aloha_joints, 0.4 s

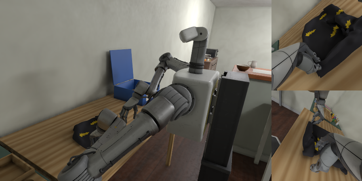R joints 83 66 -113 140 33 -31 48, 439 -107 867, -1 -4 -100, 34 94 -4, 65, tips 12 10 134, 25 91 136, 6 92 135, -11 92 132. L joints 28 57 -59 141 28 -84 71, 439 189 804, -21 0 -98, -96 18 21, 0, tips 17 -39 135, 26 -52 135, 5 -54 136, -11 -51 132. Torso joints 691. Base. Camera -94 855 1426, 44 -84 -31, -87 -49 7
[0.488, 1.001, -1.035, 2.465, 0.495, -1.474, 1.240, 0.00, 0.017, -0.039, 0.135, 0.026, -0.052, 0.135, 0.005, -0.054, 0.136, -0.011, -0.051, 0.132, 1.441, 1.152, -1.970, 2.443, 0.568, -0.538, 0.841, 0.63, 0.012, 0.010, 0.134, 0.025, 0.091, 0.136, 0.006, 0.092, 0.135, -0.011, 0.092, 0.132, 0.691, 0.000, 0.000, 0.000]

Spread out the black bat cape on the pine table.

[0.488, 1.001, -1.035, 2.465, 0.496, -1.474, 1.240, 0.00, 0.023, -0.084, 0.111, 0.018, -0.029, 0.122, 0.005, -0.038, 0.127, -0.011, -0.051, 0.132, 1.413, 1.131, -1.959, 2.433, 0.543, -0.538, 0.845, 0.63, 0.012, 0.010, 0.134, 0.025, 0.091, 0.136, 0.006, 0.092, 0.135, -0.011, 0.092, 0.132, 0.691, 0.000, 0.000, 0.000]
